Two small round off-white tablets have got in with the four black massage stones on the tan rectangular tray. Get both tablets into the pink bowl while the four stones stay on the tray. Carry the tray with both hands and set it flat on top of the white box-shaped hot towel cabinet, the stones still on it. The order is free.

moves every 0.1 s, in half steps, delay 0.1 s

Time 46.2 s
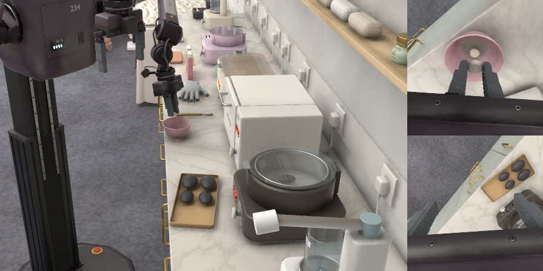C528 R452613554500600500565500576110e375542565 L477700672518597487558500581021e465601750

L496504501
L496514501
L497530499
L499542498
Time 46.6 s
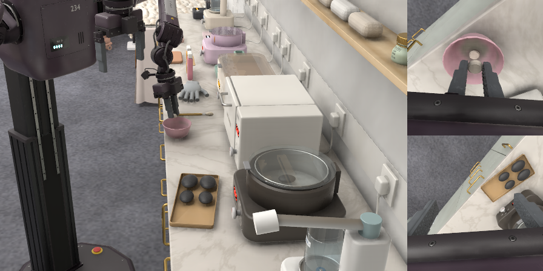C528 R452612554500600500564500576110e374542565 L477704672518597487558500582021e466602749

L498546501
L498544501
L498532501
L496518500
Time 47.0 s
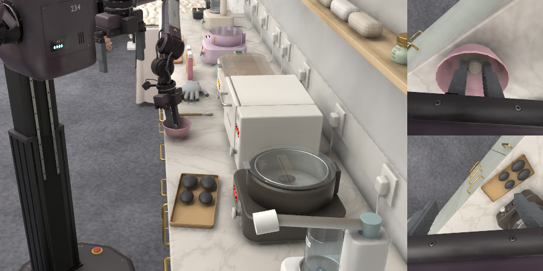C528 R452613554500600500565500576110e374542565 L477713672518597487558500581021e470604746

L496506500
hold
hold
hold
R501512497499498496460 L498500501500500500510
